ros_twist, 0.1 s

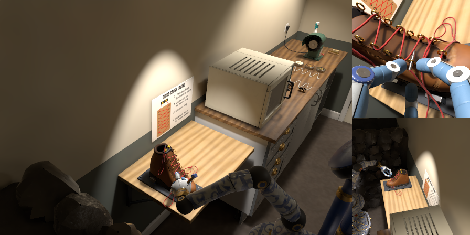R 609 102 943, 52 -80 -32, -45 6 -89, 25, tips 0 -15 147, 14 8 147, -26 15 147. Base. Camera 121 1125 2038, 38 -75 -54, -87 -48 5

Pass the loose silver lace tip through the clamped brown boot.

twist: {linear: {x: 0.007, y: -0.016, z: -0.005}, angular: {x: 0.29, y: 0.08, z: 0.13}}
gripper: {position: 0.025}
thumb: {thumb_x: 0.000, thumb_y: 0.000, thumb_z: 0.000}
index: {index_x: 0.000, index_y: 0.000, index_z: 0.000}
middle: {middle_x: 0.000, middle_y: 0.000, middle_z: 0.000}
cmd_vel: {linear: {x: 0.000, y: 0.000}, angular: {z: 0.00}}
